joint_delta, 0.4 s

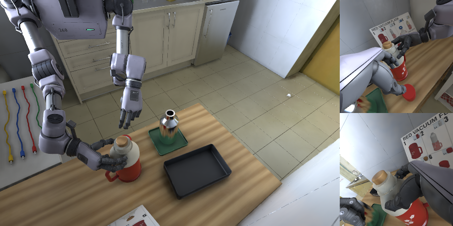R joints 53 -20 41 54 -58 5, 671 163 183, -29 88 -37, 95 31 0, 76, tips 16 1 124, 24 87 125, 5 96 125, -11 41 61, -27 38 56. L joints 22 -7 121 8 -101 12, 534 180 203, 6 -33 -94, -100 -2 -6, 61, tips 15 -9 125, 24 -84 126, 5 -85 126, -11 -40 66, -27 -38 59. Torso joints 381. Base. Camera 1031 241 776, -65 18 -74, 19 98 7

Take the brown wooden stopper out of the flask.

R497500501499500498485t497508500i500497500m500496500r500500500l500500501 L667492376485422371497t500500500i500500500m500503500r500500500l500500500
